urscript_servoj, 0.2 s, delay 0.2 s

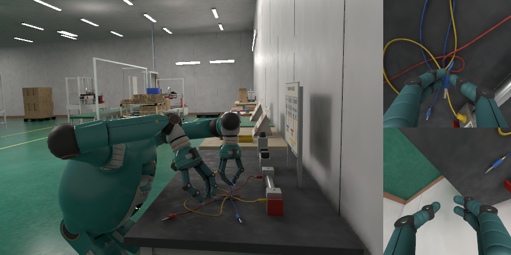R joints 113 112 -66 129 84 -81 -12, 485 -391 137, 48 -19 -86, 48 87 8, 25, tips 0 -22 145, 12 20 146, -12 20 147. L joints 122 33 -66 82 94 -100 -71, 513 -42 80, -1 -2 -100, 84 54 -2, 6, tips 0 12 144, 12 -8 146, -12 -13 146. Torso joints 340. Base. Camera 681 -1264 438, -25 96 -12, 97 25 -3
servoj([1.9665, 1.9544, -1.1493, 2.2512, 1.4639, -1.4111, -0.2156]) # right
rq_move(205) # right
set_thumb([0.000, -0.022, 0.145]) # right
set_index([0.012, 0.020, 0.146]) # right
set_middle([-0.012, 0.020, 0.147]) # right
servoj([2.1364, 0.5783, -1.1451, 1.4357, 1.6471, -1.7437, -1.2307]) # left
rq_move(244) # left
set_thumb([0.000, 0.012, 0.144]) # left
set_index([0.012, -0.008, 0.146]) # left
set_middle([-0.012, -0.013, 0.146]) # left
set_torso([0.340])
set_base([0.000, 0.000, 0.0000])

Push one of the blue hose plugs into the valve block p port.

servoj([1.9674, 1.9549, -1.1484, 2.2532, 1.4639, -1.4122, -0.2142]) # right
rq_move(206) # right
set_thumb([0.000, -0.022, 0.146]) # right
set_index([0.012, 0.021, 0.147]) # right
servoj([2.1364, 0.5798, -1.1446, 1.4385, 1.6474, -1.7442, -1.2292]) # left
rq_move(255) # left
set_thumb([0.000, -0.005, 0.135]) # left
set_index([0.012, 0.005, 0.139]) # left
set_middle([-0.012, 0.001, 0.140]) # left
set_base([-0.001, 0.065, 0.0386])
